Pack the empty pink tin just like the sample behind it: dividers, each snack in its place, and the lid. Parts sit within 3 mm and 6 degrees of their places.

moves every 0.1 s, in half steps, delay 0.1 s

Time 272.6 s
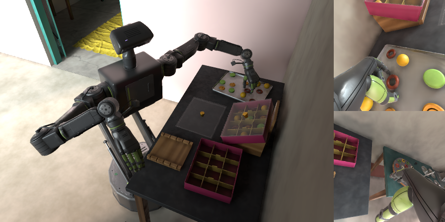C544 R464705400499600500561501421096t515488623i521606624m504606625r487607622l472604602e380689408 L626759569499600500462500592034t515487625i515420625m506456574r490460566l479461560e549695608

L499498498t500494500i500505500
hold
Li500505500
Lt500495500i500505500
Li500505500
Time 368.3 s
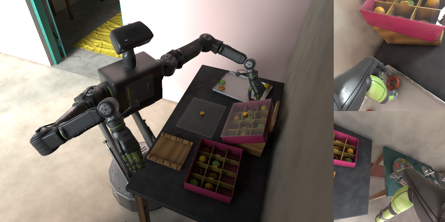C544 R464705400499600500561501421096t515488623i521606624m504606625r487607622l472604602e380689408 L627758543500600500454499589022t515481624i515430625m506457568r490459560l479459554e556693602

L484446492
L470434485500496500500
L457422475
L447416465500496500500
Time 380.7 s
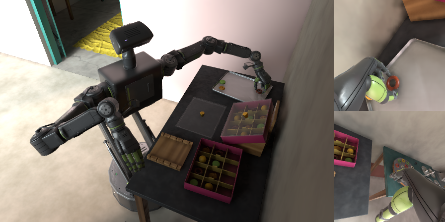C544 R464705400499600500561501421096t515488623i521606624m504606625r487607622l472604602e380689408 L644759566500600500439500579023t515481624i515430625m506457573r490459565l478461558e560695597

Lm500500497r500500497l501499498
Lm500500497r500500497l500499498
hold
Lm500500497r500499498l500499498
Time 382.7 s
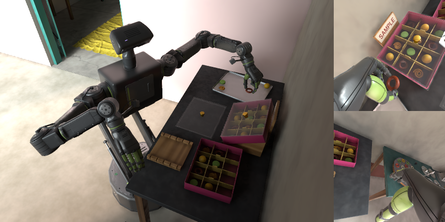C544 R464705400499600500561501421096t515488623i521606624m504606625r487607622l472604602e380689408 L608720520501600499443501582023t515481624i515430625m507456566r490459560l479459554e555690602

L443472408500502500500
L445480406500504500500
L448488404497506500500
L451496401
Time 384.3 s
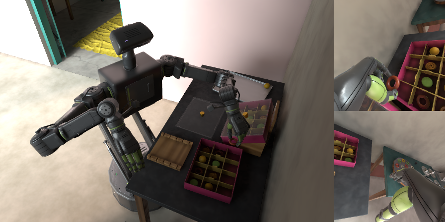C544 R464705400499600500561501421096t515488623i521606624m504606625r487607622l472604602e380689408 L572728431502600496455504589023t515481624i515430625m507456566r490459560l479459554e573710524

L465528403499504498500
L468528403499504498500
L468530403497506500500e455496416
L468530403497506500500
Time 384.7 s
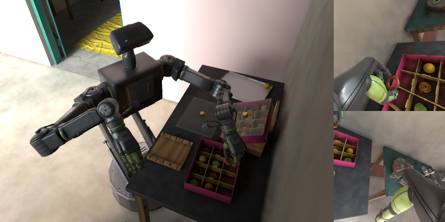C544 R464705399499600500561501421096t515488623i521606624m504606625r487607622l472604602e380689408 L564735408502600496458504591023t515481624i515430625m507456566r490459560l479459554e564710505

L472530413
L476528424499504498500
L484526447
L492524473
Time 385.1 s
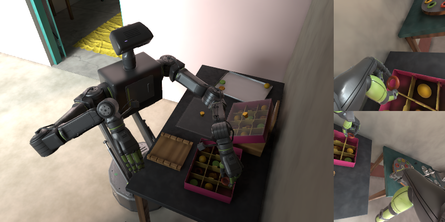C544 R464705399499600501561501421096t515488623i521606624m504606625r487607622l472604602e380689408 L558742391502600496461504592023t515481624i515430625m507456566r490459560l479459554e552709491

L501518494
L503506500
hold
hold
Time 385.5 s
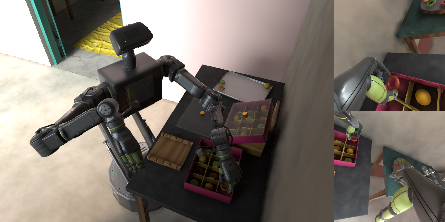C544 R464705400499600500561501421096t515488623i521606624m504606625r487607622l472604602e380689408 L558745390502600496461505592023t515481624i515430625m507456566r490459560l479459554e551710490

hold
hold
hold
L503498508
L503498508t501493499m500499500r500499499
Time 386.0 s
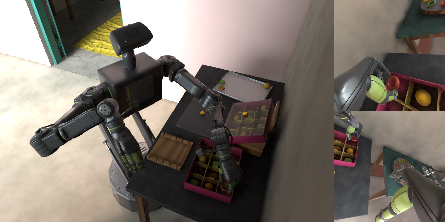C544 R464705399499600501561501421096t515488623i521606624m504606625r487607622l472604602e380689408 L558744390502600495461505592023t515481624i515430625m507456566r490459560l479459554e551710490

hold
hold
L499512506
L499526506
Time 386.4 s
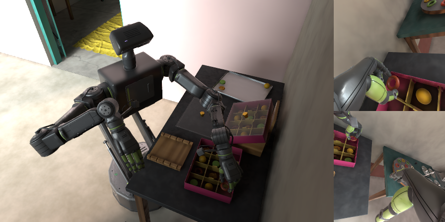C544 R464705400499600501561501421096t515488623i521606624m504606625r487607622l472604602e380689408 L559745390502600495461505592023t515481624i515430625m507456566r490458559l479459554e552711490

L499538506
L501540504
L500534503
L500524503
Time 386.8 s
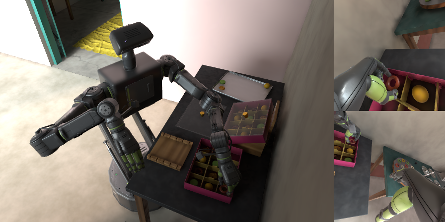C544 R464705399499600501561501421096t515488623i521606624m504606625r487607622l472604602e380689408 L559752391502600495461505592023t515481624i515430625m507456566r490458559l479459554e552715491

L500512503
hold
hold
L500496503t500495499i500505499
Lt500498500i500502500
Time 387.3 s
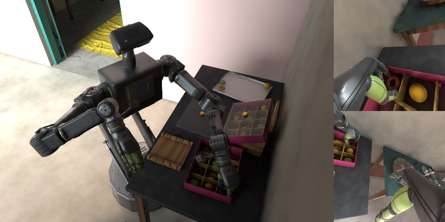C544 R464705400499600501561501421096t515488623i521606624m504606625r487607622l472604602e380689408 L559756391502600495461505592023t515481624i515430625m507456566r490458559l479459554e551717492

Lt500501500i500499500
L500492503t500502500i500498500
L500478503
L500464503t500502500i500496500m500500501r500500501l500500501
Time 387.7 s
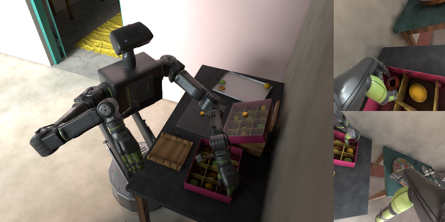C544 R464705399499600501561501421096t515488623i521606624m504606625r487607622l472604602e380689408 L559755391502600495461505592026t515482624i515428625m507456566r490458559l479459554e551716492

L501454504t500502500i500494500m500501504r500500502e505472496
L503448508m500501505l500501502
L508452524500494500500m500500505r500500502
L513462546500488500500m500500504l500500502
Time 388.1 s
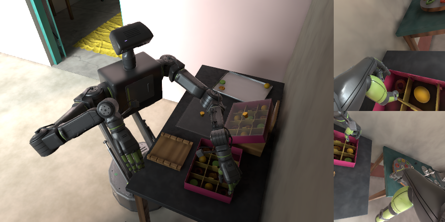C544 R464705400499600501561501421096t515488623i521606624m504606625r487607622l472604602e380688408 L559746391502600495461505592030t515484624i515423625m507457570r490458561l478459555e552711491

L520464568500482500500r499500502l500500502
L525462584501476502500
L528462595500474503500r500500502l500500502
L528462597501472502500r500500502
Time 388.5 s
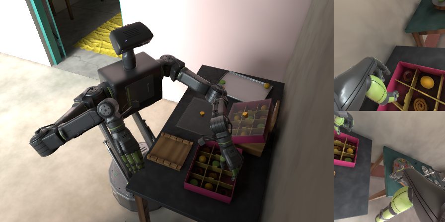C544 R464705400499600501561501421096t515488623i521606624m504606625r487607622l472604602e380689408 L564737407503600495447505584030t515484624i515422625m507457574r490458563l478460557e564711505

L528464597501472502500e538490562
L528464597501472502500r500501501l501501501e534486560
L530466601503472500500e530488561
L528468600501472502500r500501501e526488563
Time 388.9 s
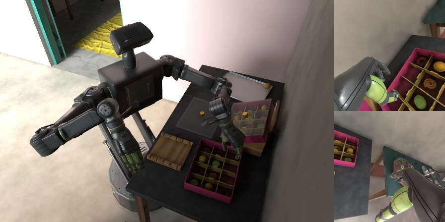C544 R464705400499600501561501421096t515488623i521606624m504606625r487607622l472604602e380689408 L570729429504600496430506571030t515484624i515422625m507457574r490459565l478460559e571709519

L528470600501472502500r500501501
L528470600501472502500
L526472601502472503500
L524478603504472502500e515478572
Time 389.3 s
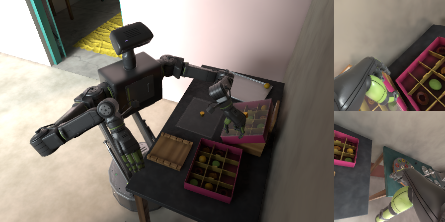C544 R464705400499600501561501421096t515488623i521606624m504606625r487607622l472604602e380689408 L575723451504600496416505554030t515484624i515422625m507457574r490460566l479461559e576707534

L524482603503470500500e514460583
L524484606501470502500e508458588
L521490605502472503500e501462593
L518498605502472503500e496474592
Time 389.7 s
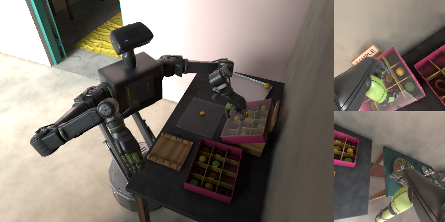C544 R464705400499600501561501421096t515488623i521606624m504606625r487607622l472604602e380689408 L580719471504600498407505537030t515484624i515422625m507457574r490460566l479461559e577701548

L513508601501474504500
L510516597502474506500
L510520597502474503500
L508522601501474502500
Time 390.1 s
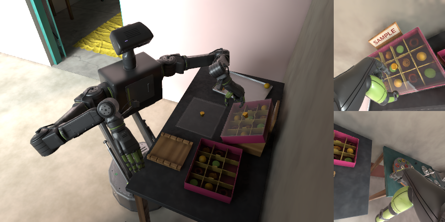C544 R464705400499600500561501421096t515488623i521606624m504606625r487607622l472604602e380689408 L583722496501600499401501514030t515484624i515422625m507457574r490460566l479461559e573698573

L507522603501474502500
L507524603501472502500
L507524603501472502500
L506524602500474500500
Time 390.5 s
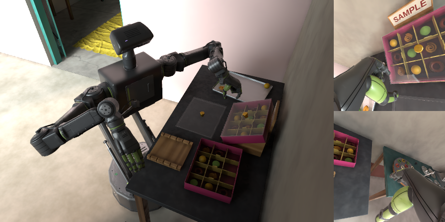C544 R464705400499600500561501421096t515488623i521606624m504606625r487607622l472604602e380689408 L585727519501600500400501494030t515484624i515422625m507457574r490460566l479461559e562695594

L506524602500474500500
L509522602501472502500
L509522602501472502500
L509524602500472500500
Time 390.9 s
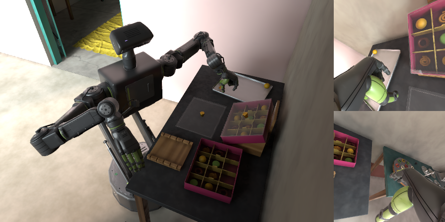C544 R464705400499600500561501421096t515488623i521606624m504606625r487607622l472604602e380689408 L586732539500600500403500476030t515484624i515422625m507457574r490460566l479461559e549690608

L508524601500474500500
L508524601500474500500
L509526602500472500500
L508526601500472500500e434494523
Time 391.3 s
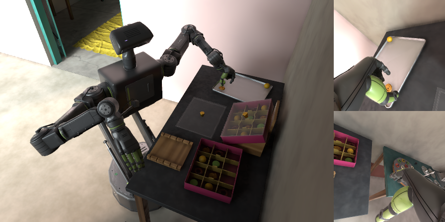C544 R464705400499600500561501421096t515488623i521606624m504606625r487607622l472604602e380689408 L588738562500600500410500456030t515484624i515422625m507457574r490460566l479461559e530685619

L509528599500474500500e440502521
L510528594502476499500
L507526581502478499500
L504524560500484500500
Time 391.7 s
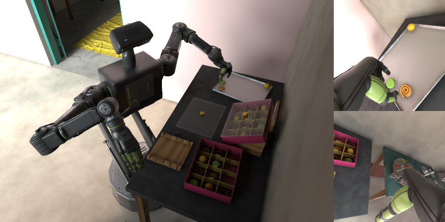C544 R464704400499600500561501421096t515488623i521606624m504606625r487607622l472604602e380689408 L589745586500600500422500438030t515484624i515422625m507457574r490460566l479461559e515684624

L503522533501490502500
L501520512
hold
L500502497
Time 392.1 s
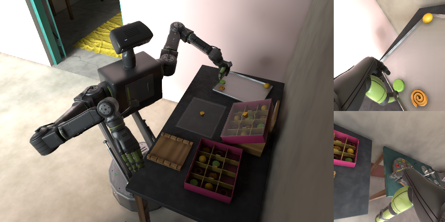C544 R464705400499600500561501421096t515488623i521606624m504606625r487607622l472604602e380689408 L590750593499600500426499433030t515484624i515422625m507457574r490460566l479461559e514684624

hold
L499498498
L499500498
L498510497
L498522494
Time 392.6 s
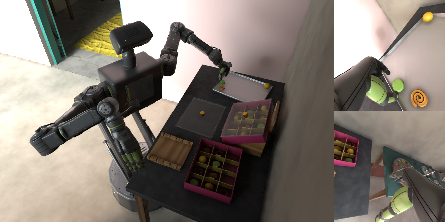C544 R464704400499600500561501421096t515488623i521606624m504606625r487607622l472604602e380689408 L589751593499600500426500433030t515484624i515422625m507457574r490460566l479461559e514684624

L498530494
L498530497t500496500i500504500
L499522498i501505500r500500499
L500514497i500503500r500500501
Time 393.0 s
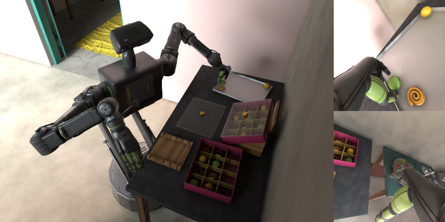C544 R464704400499600500561501421096t515488623i521606624m504606625r487607622l472604602e380689408 L589757593499600500426500433028t515483624i515424625m507457574r490460566l479461559e516685624

L500506497t500497500i500504500r500500499
Lt500499500i500499500r500500501
L499500498500500500500
Lt500496500i500505500
Li500505500
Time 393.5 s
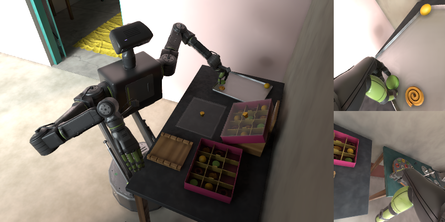C544 R464705400499600500561501421096t515488623i521606624m504606625r487607622l472604602e380689408 L589758592500600500426500433024t515480624i515426625m507457574r490460566l479461559e516685624

Li500505500
Lt499496500i500506500
Lt500498500i501505499r500500499
Lt500496499i501507498m500500497r500500497l500500498
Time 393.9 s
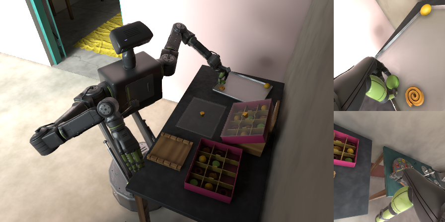C544 R464705400499600500561501421096t515488623i521606624m504606625r487607622l472604602e380689408 L589758592500600500426500433019t515477624i515428626m507457574r490460566l479461559e516685624

hold
Lt501493499i501507499m500500497r500500497l501500497
Lm500500497r500500497
Lm500500497r500500497l501499498
